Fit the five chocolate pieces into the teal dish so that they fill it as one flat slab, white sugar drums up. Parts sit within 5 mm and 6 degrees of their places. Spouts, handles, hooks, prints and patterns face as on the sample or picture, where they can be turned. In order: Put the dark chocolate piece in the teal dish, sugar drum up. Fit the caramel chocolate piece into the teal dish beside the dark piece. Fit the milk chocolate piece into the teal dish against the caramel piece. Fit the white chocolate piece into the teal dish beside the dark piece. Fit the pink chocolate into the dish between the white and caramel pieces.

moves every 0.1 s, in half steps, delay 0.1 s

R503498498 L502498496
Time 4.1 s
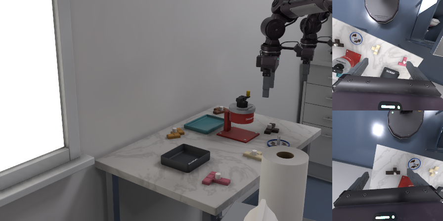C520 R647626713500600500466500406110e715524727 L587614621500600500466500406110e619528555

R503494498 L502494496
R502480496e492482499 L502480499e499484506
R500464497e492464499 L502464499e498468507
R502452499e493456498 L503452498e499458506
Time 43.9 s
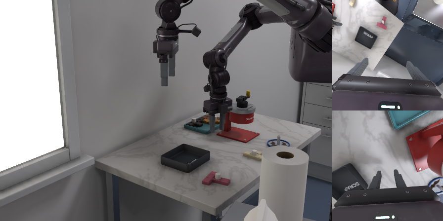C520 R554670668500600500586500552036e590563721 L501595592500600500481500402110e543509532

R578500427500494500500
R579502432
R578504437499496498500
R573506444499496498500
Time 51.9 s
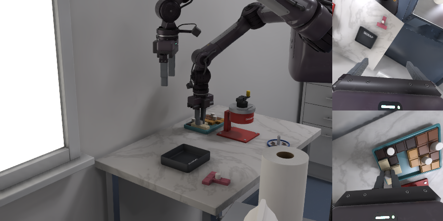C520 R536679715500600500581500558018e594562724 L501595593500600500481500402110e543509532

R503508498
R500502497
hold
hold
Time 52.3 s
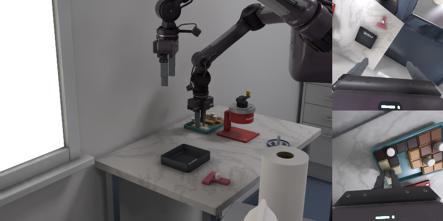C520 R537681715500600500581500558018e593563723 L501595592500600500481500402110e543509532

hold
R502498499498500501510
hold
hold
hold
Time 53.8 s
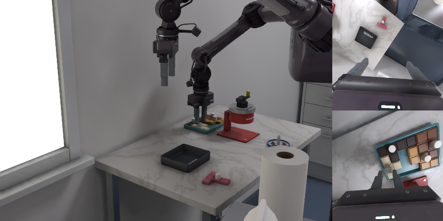C520 R537674711500600500580500560036e595560725 L501595593500600500481500402110e543509532

R504478424500482500500
R505484411500478500500e473494488
R504490401500474500500
R506494397500470500500
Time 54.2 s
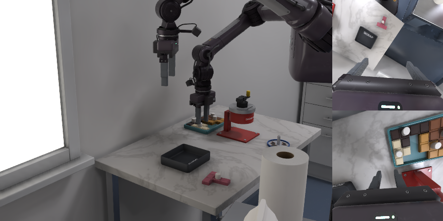C520 R538670694500600500570500571036e591559723 L501595592500600500481500402110e543509532

R508498395500466500500
R508498395500464500500
R505498395500462500500
R505498395500462500500e438506449
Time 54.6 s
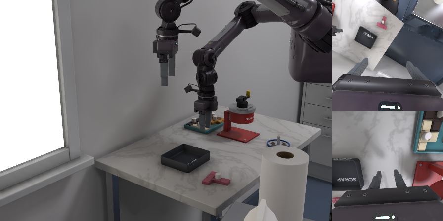C520 R539670671500600500549500587036e581561716 L501595592500600500481500402110e543509532

R508500395500464500500
R506498397500464500500
R506498397500462500500
R506498397500464500500
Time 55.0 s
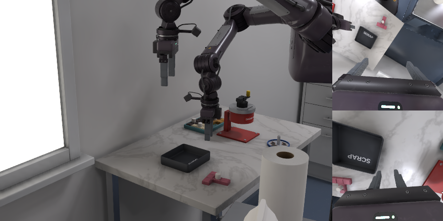C520 R540670648500600500522500598036e568563703 L501595592500600500481500402110e543509532

R508500395500464500500
R506500397500464500500
R505500398500466500500
R506500400500468500500e467506414
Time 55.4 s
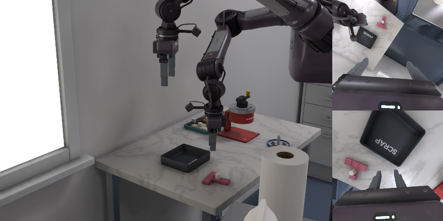C520 R542670625500600500494500600036e559566684 L501595592500600500481500402110e543509532

R508502405500470500500e473504412
R507506414500476500500
R506510430498482501500
R506510445498486501500
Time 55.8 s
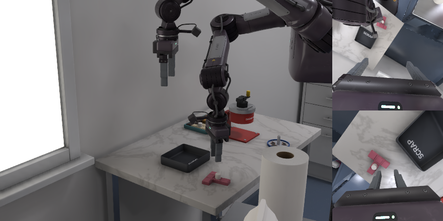C520 R543671604500600500473500596036e555568667 L501595592500600500481500402110e543509532

R503510465500490500500
R503510480500494500500
R503508490
R502504496
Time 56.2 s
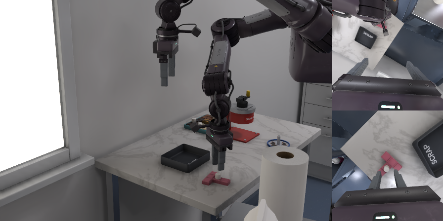C520 R544674597500600501467500594036e555570660 L501595592500600500481500402110e543509532

hold
hold
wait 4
R502500503
R504500505
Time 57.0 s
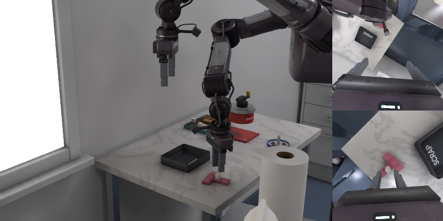C520 R543674597500600500467500594036e555570660 L501595592500600500481500402110e543509532

R504500505
hold
R502498503
hold
R501500502
R503508500
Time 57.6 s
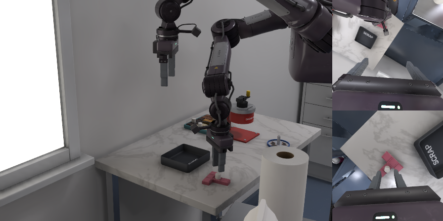C520 R544675597500600500467500594036e555570661 L501595592500600500481500402110e543509532

R506516501
R504524502
R503530500500500500479
R503528500
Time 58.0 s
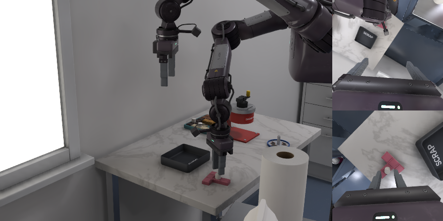C520 R544679597500600501467500594036e556573659 L501595592500600500481500402110e543509532

R503520500
R502510503
hold
hold
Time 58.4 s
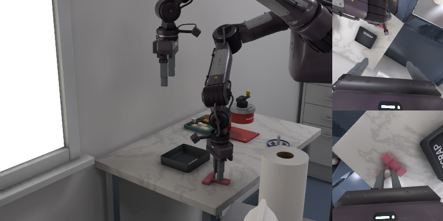C520 R544683597500600500467500594018e557575658 L501595592500600500481500402110e543509532

hold
hold
R502488503
R502474506498502501500
R500466510498508501500
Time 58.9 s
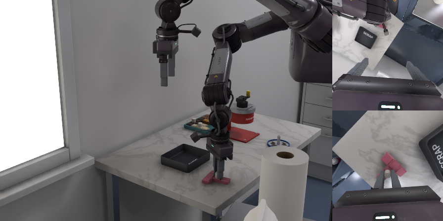C520 R544680597500600500468500595018e556573660 L501595592500600500481500402110e543509532

R501462514500512500500
R500462523500518500500
R498464530500526500500
R496470538500532500500
